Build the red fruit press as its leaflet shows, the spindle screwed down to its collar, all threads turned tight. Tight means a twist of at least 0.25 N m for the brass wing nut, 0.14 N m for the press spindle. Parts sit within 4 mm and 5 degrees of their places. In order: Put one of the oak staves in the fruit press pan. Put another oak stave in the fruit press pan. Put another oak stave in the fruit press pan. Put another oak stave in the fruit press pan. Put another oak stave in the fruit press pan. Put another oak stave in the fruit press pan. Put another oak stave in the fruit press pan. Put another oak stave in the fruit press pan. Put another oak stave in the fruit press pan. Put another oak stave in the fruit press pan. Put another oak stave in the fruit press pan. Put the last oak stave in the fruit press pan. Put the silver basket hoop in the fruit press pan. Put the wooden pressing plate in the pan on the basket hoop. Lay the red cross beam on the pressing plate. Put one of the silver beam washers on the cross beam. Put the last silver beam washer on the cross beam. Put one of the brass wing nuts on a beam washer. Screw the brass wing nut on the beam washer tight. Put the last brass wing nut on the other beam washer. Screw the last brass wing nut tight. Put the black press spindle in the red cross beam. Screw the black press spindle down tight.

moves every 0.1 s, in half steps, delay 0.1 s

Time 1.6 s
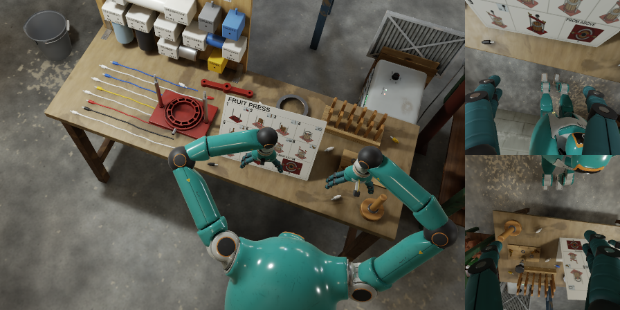C563 R611853397500600501402500519126t500425646i512574647m488574647e662814345 L538886430500600499598500482126t500575645i512426647m488426647e466840414

hold
R499492498 L499490498e502512508
R498474494502500499500e504486499 L499472496502500499500e507526515
R498462494504500499500e506482506 L499462498504500499500e511524513
R502468499e513496521 L500470500e516522510
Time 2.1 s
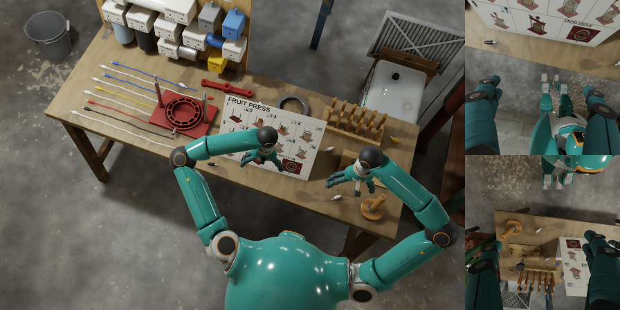C563 R611847396500600502402500519126t500425646i512574647m488574647e662811345 L537880429500600501598500482126t500575645i512426647m488426647e467844416

R503482503e510502518 L501488504498500501500e518528509
L502508506494500502500e514534512
R501502502498500501500 Le509520508
hold
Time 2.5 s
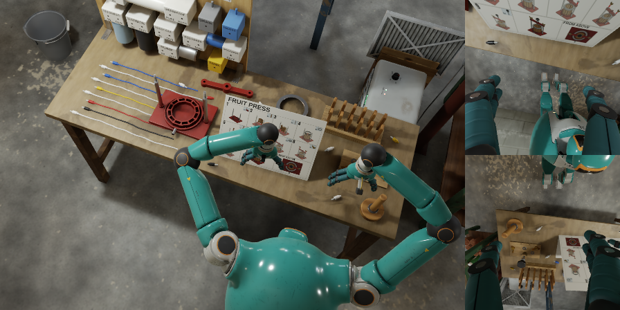C563 R611846397500600502402500519126t500425646i512574647m488574647e663811347 L538880430500600499598500482126t500575645i512426647m488426647e470848418

hold
hold
E506500
E528499
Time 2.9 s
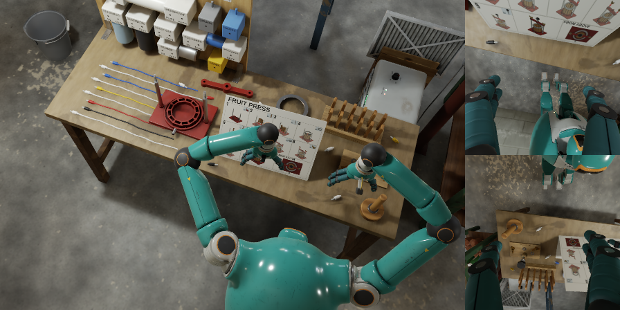C563 R611846397500600502402500519126t500425646i512574647m488574647e664811347 L538879430500600499598500482126t500575645i512426647m488426647e470849418

E560498
E593497
E617496
E628495
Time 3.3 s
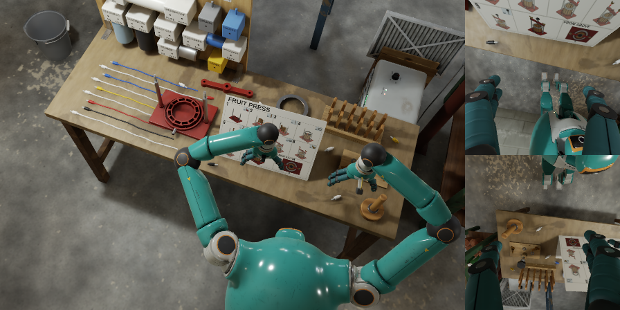C563 R611846397500600502402500519126t500425646i512574647m488574647e663811347 L538879430500600499598500482126t500575645i512426647m488426647e470849418

E621496
E600496
E566498
hold
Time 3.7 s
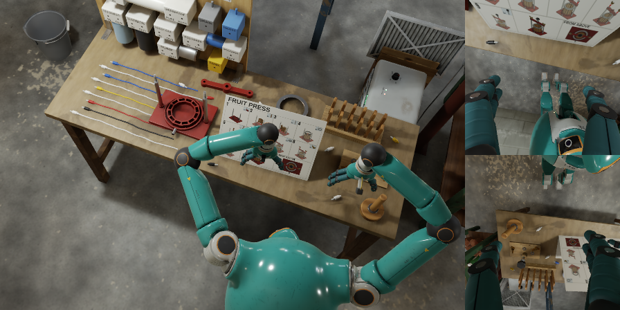C563 R611845397500600502402500519126t500425646i512574647m488574647e663811347 L538879430500600499598500482126t500575645i512426647m488426647e470849418

hold
hold
hold
hold
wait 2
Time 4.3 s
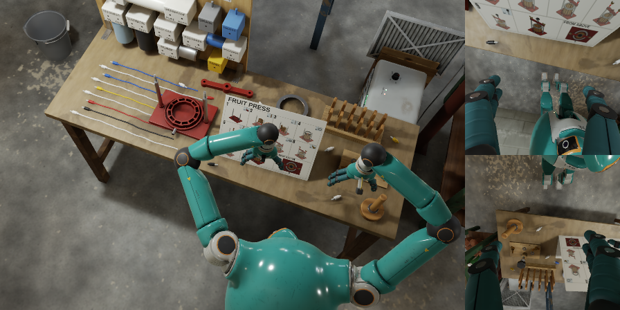C563 R611845397500600502402500519126t500425646i512574647m488574647e663811347 L538879430500600499598500482126t500575645i512426647m488426647e470849418

E489500
E464500
E430500
E397500
E376500
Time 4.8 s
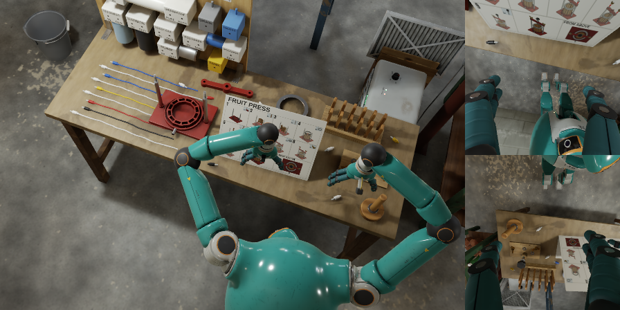C563 R611845397500600502402500519126t500425646i512574647m488574647e663811347 L538879430500600499598500482126t500575645i512426647m488426647e470849418

E369500
E378500
E401500
E436500
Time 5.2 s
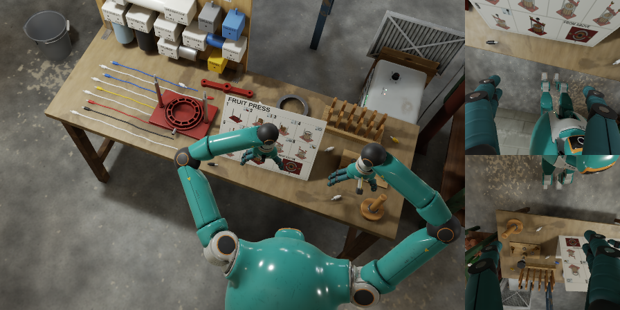C563 R611845397500600502402500519126t500425646i512574647m488574647e663811347 L538879430500600499598500482126t500575645i512426647m488426647e470849418

hold
hold
hold
hold
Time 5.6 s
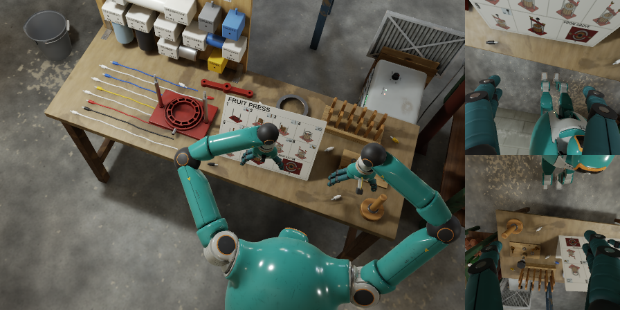C563 R611845397500600502402500519126t500425646i512574647m488574647e663811347 L538879430500600499598500482126t500575645i512426647m488426647e470849418

hold
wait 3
R503498501502502499500
R510498503504504499500
R515496507506504498500
